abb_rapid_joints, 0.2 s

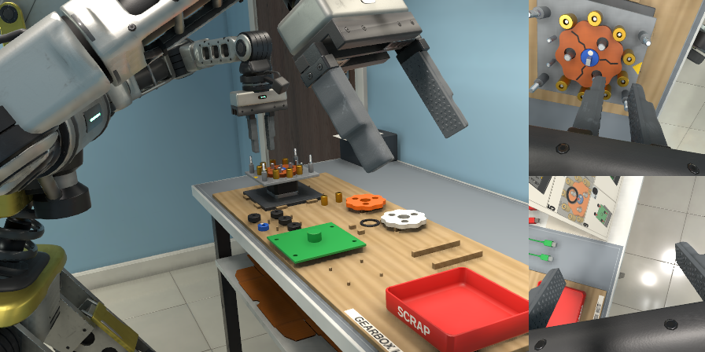R joints 126 70 -96 88 -110 102 -123, 470 -514 289, 37 -41 -83, -74 -67 0, 110. L joints 110 55 -98 112 103 -93 -17, 401 224 130, 1 0 -100, -96 -28 -1, 24. Torso joints 302. Base. Camera 328 -906 378, 6 96 -27, 99 -8 -8
T_ROB_R: MoveAbsJ [125.8,70.1,-96.1,87.7,-109.8,101.7,-123.3], vmax, fine, tool0;
T_ROB_R: g_MoveTo 110.0;
T_ROB_L: MoveAbsJ [109.6,55.0,-97.6,112.3,103.2,-93.3,-16.5], vmax, fine, tool0;
T_ROB_L: g_MoveTo 23.8;
Set_torso [302.3];
Set_base [0.0,0.0,0.0];

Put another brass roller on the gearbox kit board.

T_ROB_L: MoveAbsJ [107.0,57.8,-98.8,115.9,100.6,-91.3,-16.0], vmax, fine, tool0;
